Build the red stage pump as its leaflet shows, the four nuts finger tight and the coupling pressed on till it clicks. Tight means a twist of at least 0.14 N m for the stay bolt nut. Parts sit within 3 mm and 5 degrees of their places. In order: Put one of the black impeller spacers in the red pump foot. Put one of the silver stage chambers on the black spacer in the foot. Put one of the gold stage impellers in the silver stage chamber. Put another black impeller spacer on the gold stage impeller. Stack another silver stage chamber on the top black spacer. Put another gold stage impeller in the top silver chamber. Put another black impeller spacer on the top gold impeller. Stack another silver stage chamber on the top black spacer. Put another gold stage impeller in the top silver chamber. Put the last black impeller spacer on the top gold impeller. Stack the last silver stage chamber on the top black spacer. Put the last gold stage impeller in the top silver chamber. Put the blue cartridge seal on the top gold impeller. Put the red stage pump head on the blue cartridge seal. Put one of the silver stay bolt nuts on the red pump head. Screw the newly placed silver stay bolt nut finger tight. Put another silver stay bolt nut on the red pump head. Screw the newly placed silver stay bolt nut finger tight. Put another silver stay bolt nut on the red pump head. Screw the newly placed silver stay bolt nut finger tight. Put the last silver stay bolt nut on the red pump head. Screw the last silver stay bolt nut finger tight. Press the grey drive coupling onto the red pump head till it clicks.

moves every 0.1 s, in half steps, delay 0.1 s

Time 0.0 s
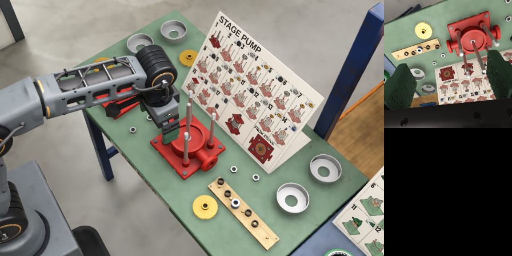C558 R484730394500600499447500585094e408673354

hold
B504500505
B515500517
B530501534
R504502505 B543502549
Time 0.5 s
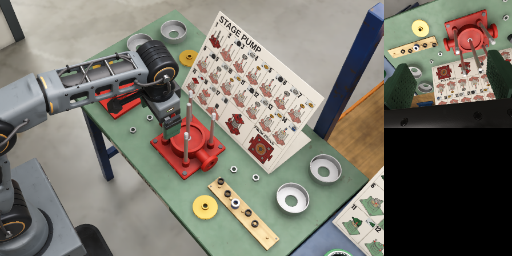C558 R485729399500600500444500583094e410673356

R501502504 B552503559
B557503564
R500500503 B557503565
B554503560
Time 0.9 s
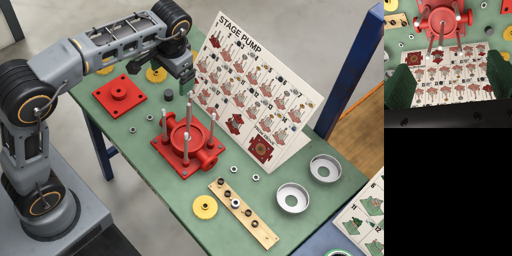C558 R491730431500600499430500572094e424673374

B546502551
B535502537
R499498496 B521501522
B509501503
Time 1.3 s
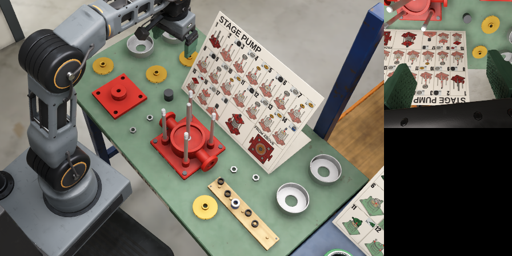C558 R491730458500600499421500561094e434674393

R500498494 B506500483
B511500465
R504502502 B517500450
R504502502 B519499444
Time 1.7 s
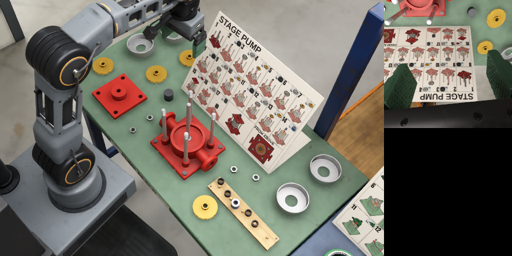C558 R499730455500600499425500566094e438673395

B518499445
B515500457
B509500476
hold
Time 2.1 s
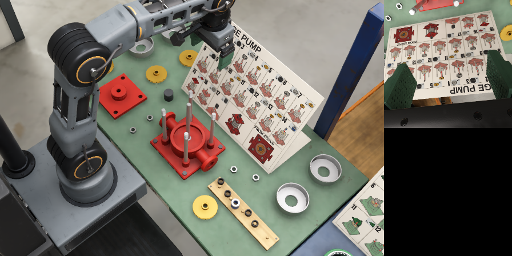C558 R516730447500600499435500576094e447674397

R496498498
hold
hold
hold
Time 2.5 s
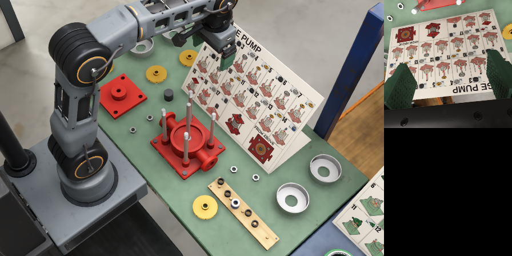C558 R516730447500600499435500576094e448673397

hold
hold
hold
R508514485498500501460
R518532466497502503460
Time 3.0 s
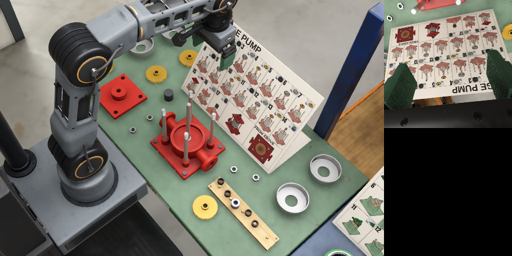C558 R516730447500600499435500576094e448673397

R529554445495504507460
R536570432494504508500
R541578425494504508460
R541576422492506507460
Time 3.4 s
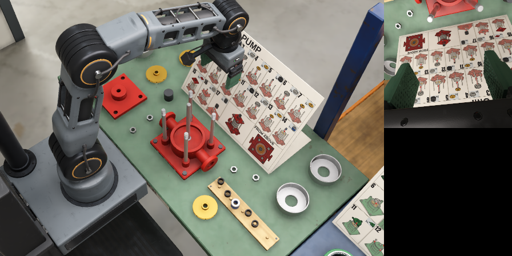C558 R522741436495600496437500578083e451674397

R540578421491506511460
R537578420489508515467
R536580419484512519500
R530580419480514525500
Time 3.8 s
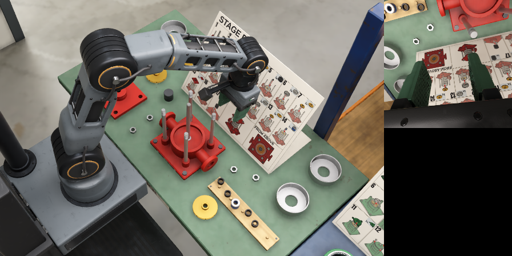C558 R531758419486599491441499581047e462678397

R521582421476520539500
R512582426471524549500
R495586436471526555500
R477590452475526553500
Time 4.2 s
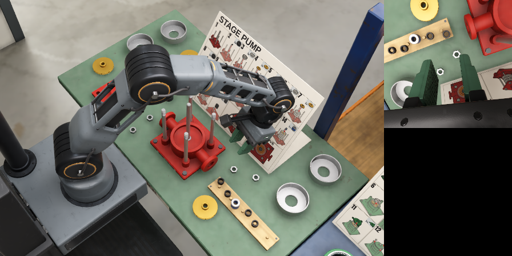C558 R535776401457588478453499588032e484691397

R462596472483516536500
R454594490492506515500
R456574501
R470548505502498496500
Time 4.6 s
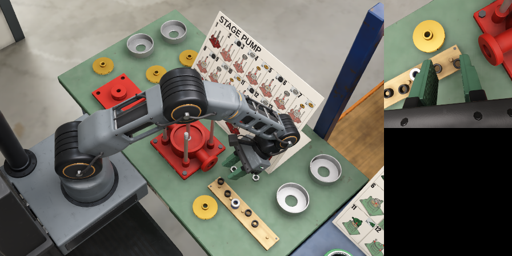C558 R528796394432569475465500594032e498706397

R487522503
R496506501
hold
hold
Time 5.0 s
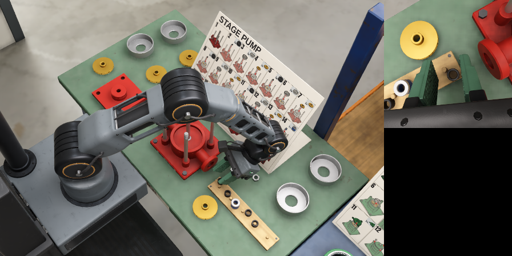C558 R524803395433570474464500593032e498707397

R494512500
R490526501
R493532501
R497528500
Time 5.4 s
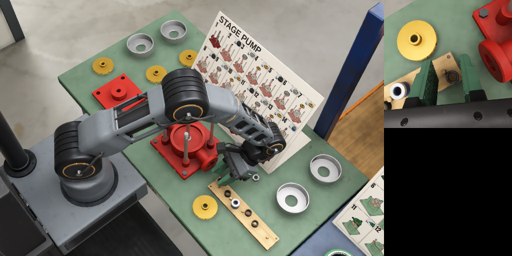C558 R522806395434570474464500593032e498708397

R500518500
R500506500
hold
R500500500500500500485
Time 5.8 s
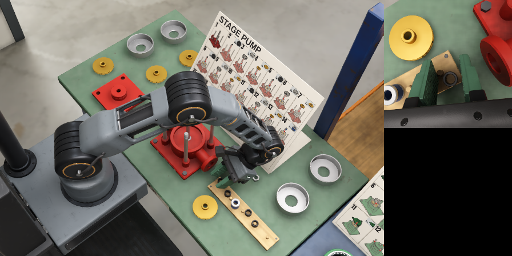C558 R522810395434570474464500593032e500710398

hold
hold
hold
hold
hold
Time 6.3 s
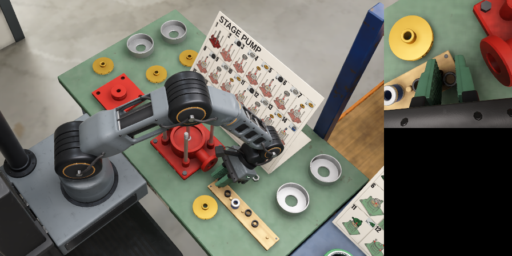C558 R522810395434570474464500593019e500710398

hold
hold
R497476503500504500500
R494448508500512500500
R484418519500528500500
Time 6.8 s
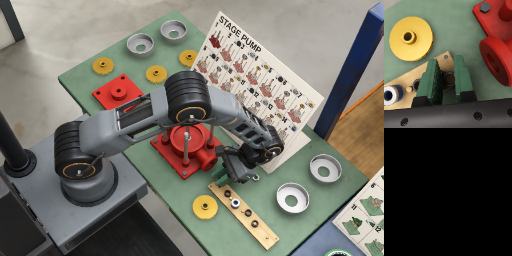C558 R522808395433570475465500594018e499709398

R476396531500544500500
R473384539500552500500
R472380540501554502500
R470378542501556502500
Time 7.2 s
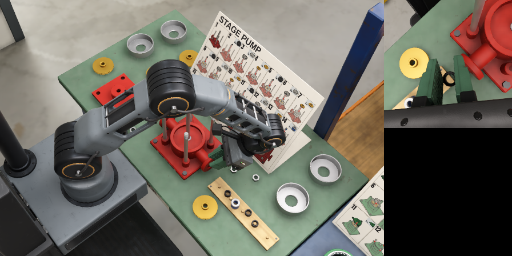C558 R518787401430571495493501600018e489695394

R470380545501558502500
R465384551501560502500
R460394561501560502500
R449422576501560502500
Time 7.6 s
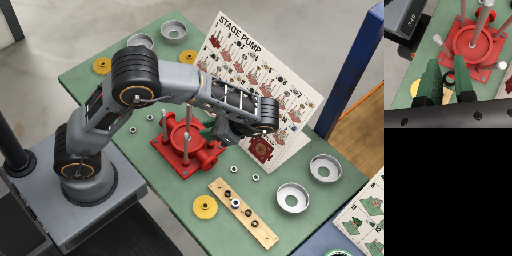C558 R511761411434571525536500593018e471681391

R441454585503560503500
R451488569503548503500
R470510545501534502500
R487512522501518502500
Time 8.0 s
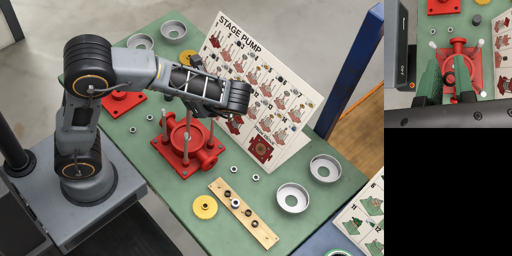C558 R500750427449570550570500571018e451674390

hold
hold
hold
R504510502
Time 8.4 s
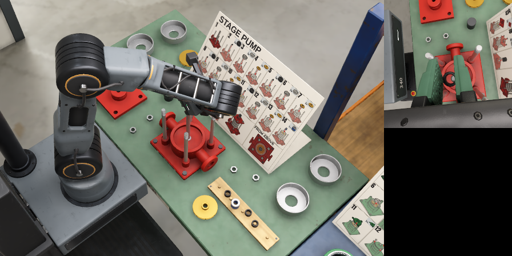C558 R498752430453570554576500565018e449673389

R507520505
R504526505500502500500
R501524502
R502516499511500506500
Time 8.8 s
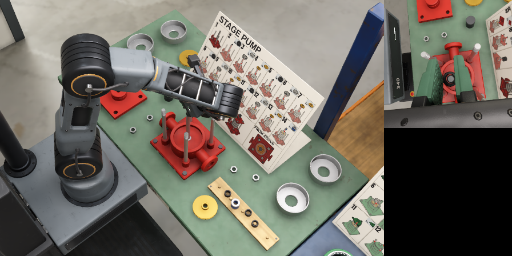C558 R499755430453570554576501565018e452674390

R503510497523500517500
R503506497528500523500
R503504497528500523500
R503504497529498525500
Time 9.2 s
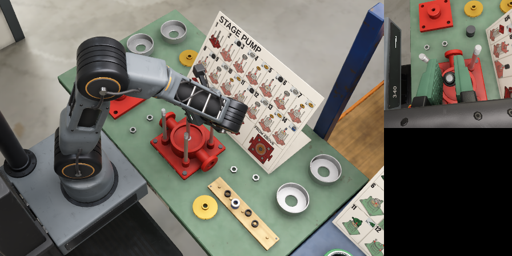C558 R499758430447556563576500565018e460676390

R505504496529498525497
R505504496529500525500
R505504496529500525500
R505506496529500525500
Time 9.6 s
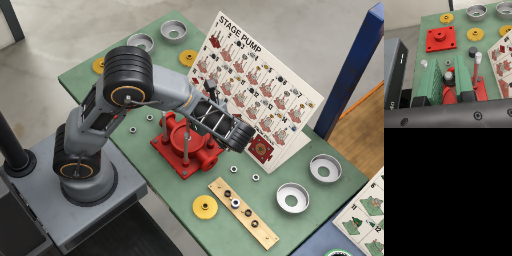C558 R500758429438530573576500565019e472682389

R505508496528500523500
R503520497520500517500
R503536497512500511500
R502558499
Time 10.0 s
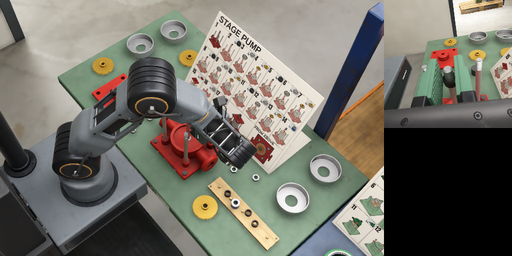C558 R500761428435505576576500565018e483689388

R503578500501500502500
R503592500
R503594500
R501574502
